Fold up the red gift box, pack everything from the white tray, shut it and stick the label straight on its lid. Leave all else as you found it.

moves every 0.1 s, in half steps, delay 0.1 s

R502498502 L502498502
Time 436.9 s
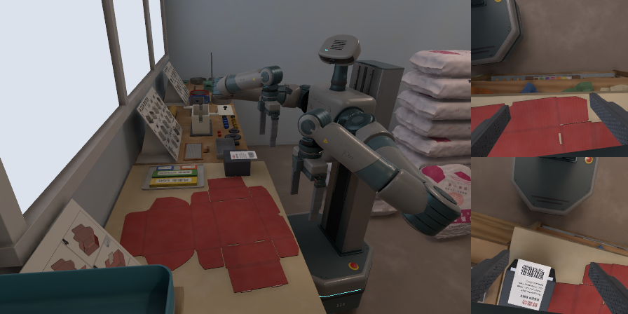C526 R535623535500600500523500403128e486582599 L554633433500600500523500403128e618603392

R502496502 L500494502
R502488502e500492500 L500488502e498492500
R500476502e500480500 L500476502e498480500
R500464504e500466500 L502462502e500464500
R502450504e500456500 L502448504e498454500
R502440504e500446500 L502438504e492452501
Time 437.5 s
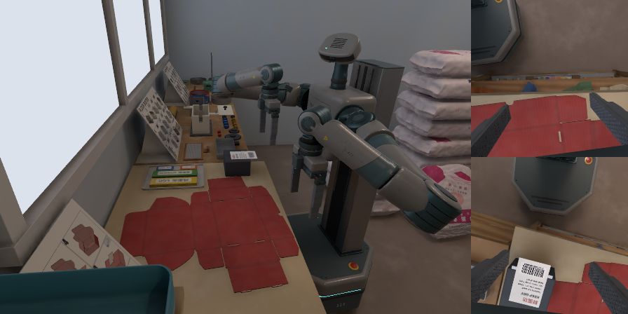C526 R535620535500600500523500403128e486579599 L554630433500600500523500403128e618601392

R502434502e500442500 L502434502e492448501
R500438502e500442500 L500436502e494448500
R500440502e500444500 L502438502e498444500
R502442502e500446500 L502440502e498444500
R502448502e500450500 L502446502e498450500
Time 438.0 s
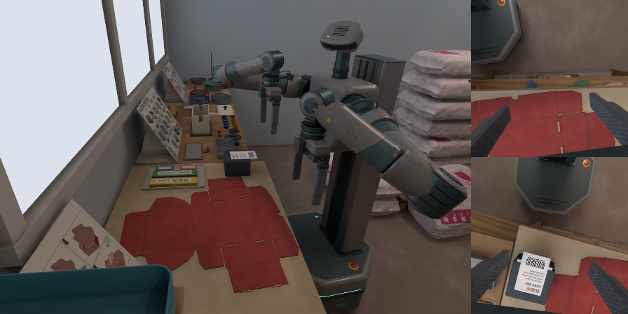C526 R535607535500600500523500403128e486568599 L554618433500600500523500403128e617590392

R502450502e500454500 L502450502e498454500
R502454502e500458500 L502456502e498458502
R500452502e500458500 L500454502e498458502
R500452504e500456500 L500450504e498454500
R502454504e498458500 L500452504e498454500
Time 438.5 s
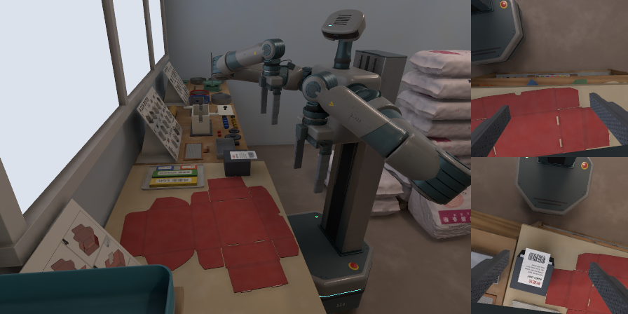C526 R535597535500600500523500403128e486557599 L554608433500600500523500403128e617580392

R502448504e500450500 L502446504e498448500
R502450502e500452500 L502450502e500452500
R502452502e500456500 L502452502e500456500
R502456502e500460500 L502454502e500460502
R500452502e500458498 L502450502e498456500
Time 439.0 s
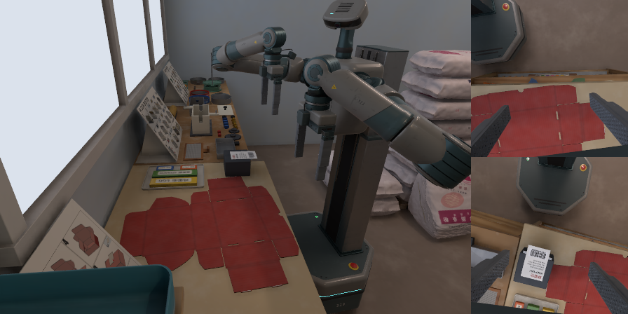C526 R535588535500600500523500403128e486548599 L554598433500600500523500403128e617570392

R500452502e500456500 L502450504e498454502
R502450504e500456500 L502450504e498454502
R502450504e500454500 L502450504e498454500
R502452504e500456500 L500452502e498456500
R502452502e500456500 L500452502e498456500
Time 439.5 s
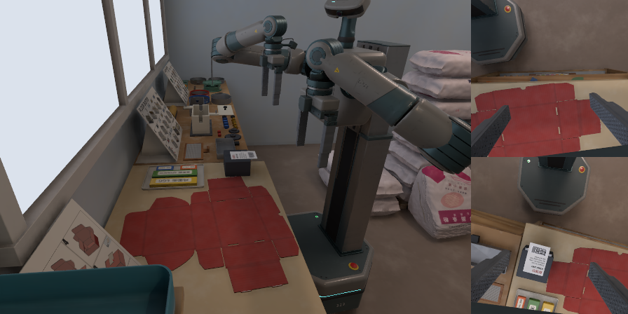C526 R535578535500600500523500403128e486538599 L554589433500600500523500403128e617560392

R502456502e500460500 L500454502e498458502
R502456502e500460500 L502456502e500458502
R502462502e498464500 L502460504e502458500
R502472504e498472500 L502470504e506462500
hold
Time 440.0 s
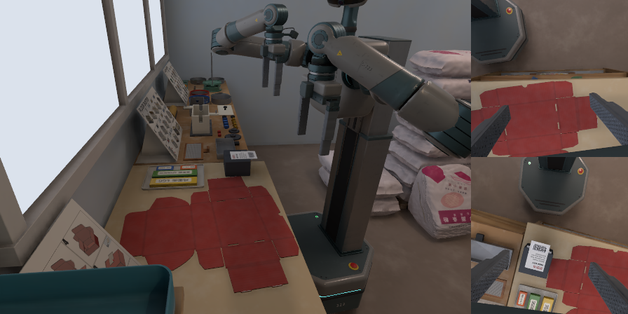C526 R535569535500600500523500403128e486529599 L554580433500600500523500403128e617551392

hold
hold
R500496502
hold
hold
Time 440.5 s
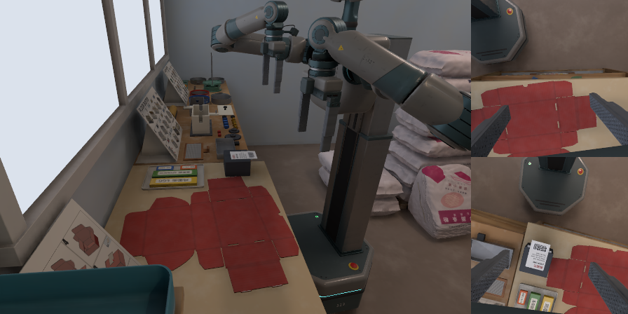C526 R535568535500600500523500403128e486527599 L554578433500600500523500403128e618548392

hold
B500503501
B501512505
B502523511
B503535517
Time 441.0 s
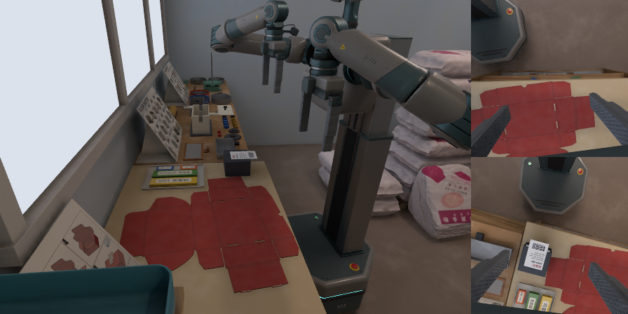C526 R535567533500600500523500403128e486527596 L555578431500600499524499403128e619548390

B503546521
B504555525
B504560528
B504563530
B504564530
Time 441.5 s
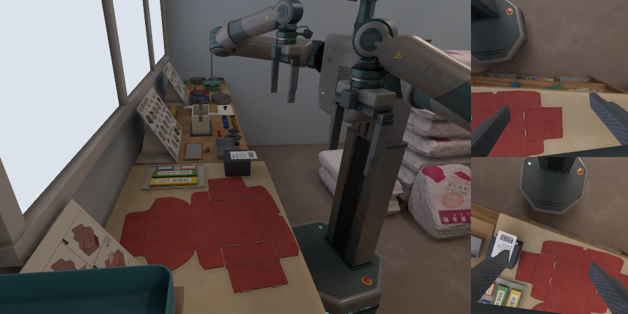C526 R543567499500600500532500405128e488527562 L571578399500600500532500405128e637548367

R502498506 B504562529
B504558527
B503552524
B503543520
B503533516
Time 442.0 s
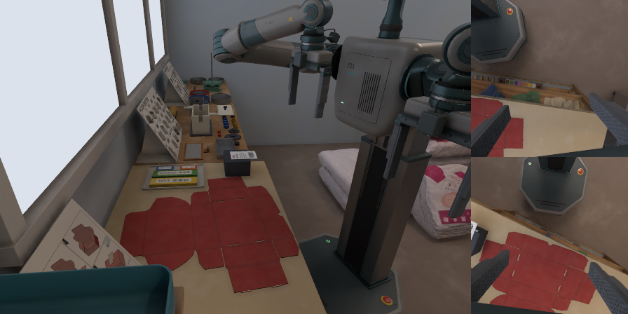C526 R555567463500600501540500409128e494527519 L593578366500600500541500409128e661548339

B502521511
hold
hold
hold
hold
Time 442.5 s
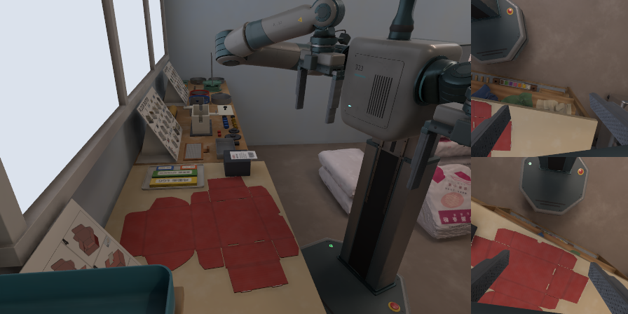C526 R558567455500600500543500410128e497527506 L598578359500600500543500410128e669548331

hold
hold
hold
hold
hold
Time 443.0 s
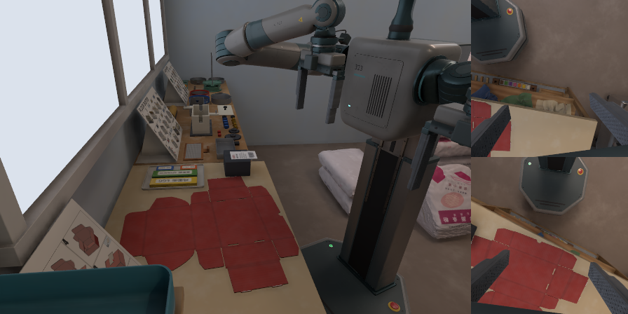C526 R558567454500600500543500410128e497527505 L599578358500600500543500410128e670548332

R482530528500504500460e484490546 L474524524500502500460e469506495
R466562551500506500460e474478593 L449550542500506500460e445514493
R450588572500508500460e467474629 L427574562500508500460e421516491
R443594581498510500460e467502631 L417578569500510500460e407516492
R443594583498510498460e472538621 L416578571500510500460e401524492
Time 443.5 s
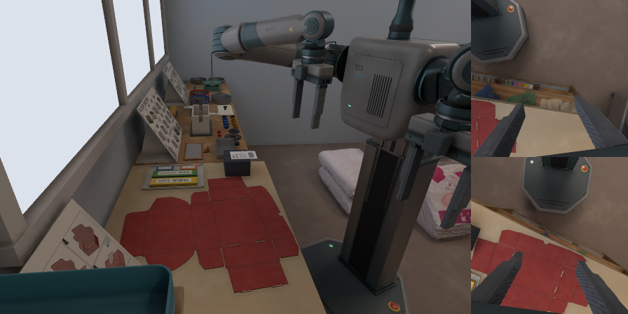C526 R553577462500600501540501408073e494524517 L590586365500600500540500408065e663550330

R445594581500510500460 L417578569500510502460e398528499
R444596579500510500460 L419580567500510502460e398536503
R444596579500510500482 L419580567500510502500e394542509
R445596581500510500500 L419580569500510502500e393550515
R445596583500510500500 L417580569500510502500
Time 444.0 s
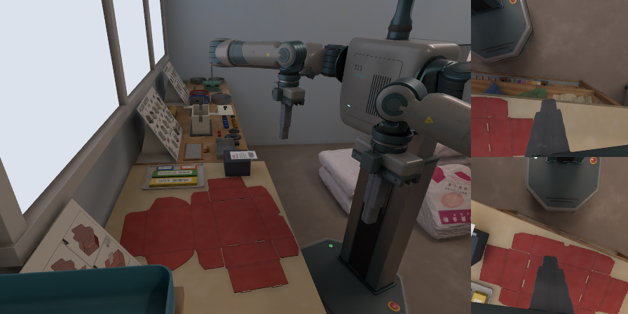C526 R541597477500600500533500406000e489535541 L573603378501600500534500406000e642555330

R445596581500510502500 L417580569500510502500
R445596581500510502500 L417580569500510502500
R444596579500508502500 L417580569498510502500
R444598579500508500500 L419582567498510502500
R446600577500508500500 L421586565500510502500
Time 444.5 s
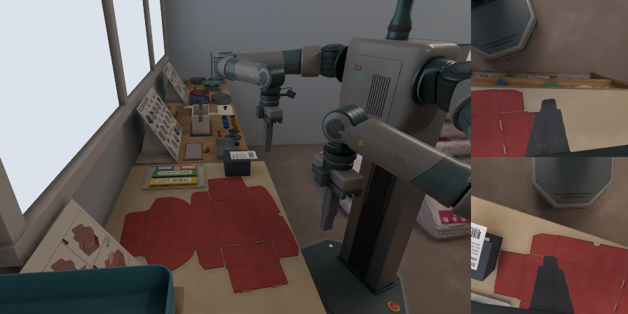C526 R529617494500600500527500404000e491550567 L556620392500600500527500404000e620567336

R450604572500510502500e545564605 L427592560500508500500
R459612562500508502500e543562585 L440602551500508500500
R470620547500506502500 L453610540
R480628530 L472622524
R491624515 L487620511
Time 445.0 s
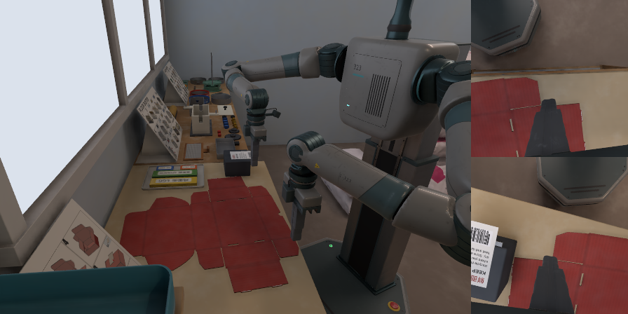C526 R520640506501600500522500402000e500563587 L543640403501600500522499402000e605580346

R499590506 L498590502
R502548502
hold
hold
hold
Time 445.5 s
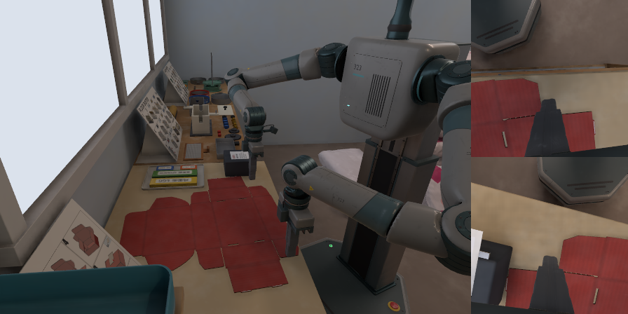C526 R519654508500600500521500402000e503572589 L542654404501600500521500402000e606588349

hold
hold
hold
R504496498 L504496500
hold
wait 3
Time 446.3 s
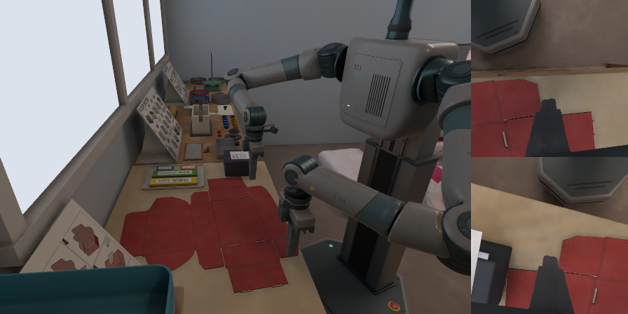C526 R520654507500600500521500402000e503572589 L542654404500600500522500402000e607588349

R502520500 L500524500500502502500
R502542498 L500544500
R502546498500502500500 L500550500
R502534496 L500534500
R502514496 L500516504
R503506494 L500506506
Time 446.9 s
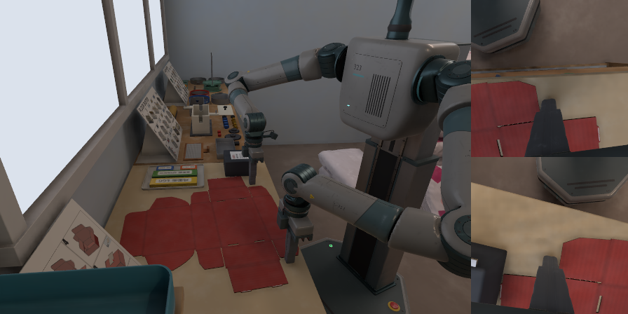C526 R520660507500600500521500402000e504575588 L541661404500600500521500402000e608591350

R503500490 L499504512
R503498486e491498483 L498502518
R503492488 L498498518e486498505
R501484492 L499490516
R505472494 L501476510
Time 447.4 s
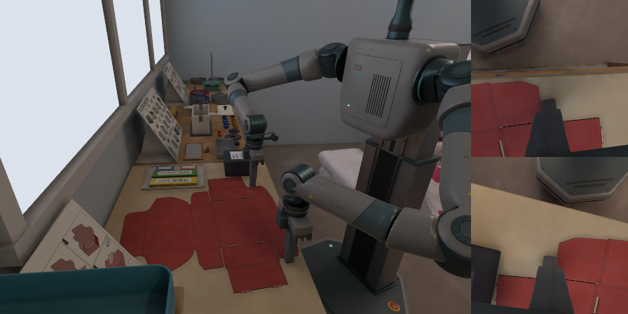C526 R520661505500600500520500402000e503576586 L541661405500600499521499402000e606592351

R509460487 L503460508
R514454477 L505452508
R515452469 L507452509
R517456462 L507456513
R515462465494498499500 L507462513506500500500
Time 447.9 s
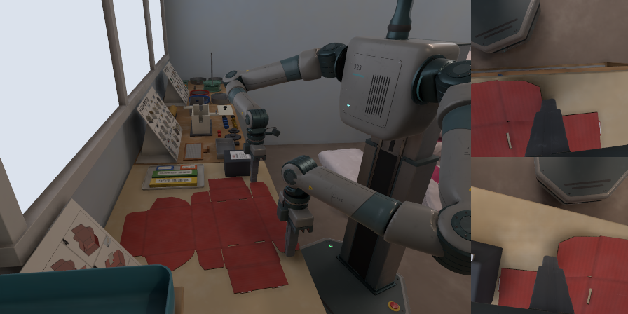C526 R521654503500600501520501402000e501573583 L542654406500600499521499402000e605588350

R511480485484498497500 L508478499516500503500
R503504512469500493500 L510502479529500506500
R499538532461500491500 L511536465539500509500
R495562539457500492500 L511562463541500509500
R498560526461500493500 L508560477537500509500
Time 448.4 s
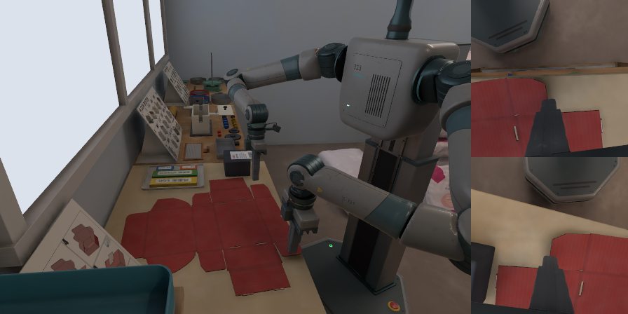C526 R522652501503599489520489403000e504572591 L543652404498599511521511403000e613587346

R499542508467500495500 L503542492531500507500
R501518488474500496500 L497518510525500508500
R506500475478500496500 L494500525521500506500
R509476463480500496500 L491476539521500506500
R510452455480500496500e496488502 L492454551520500504500
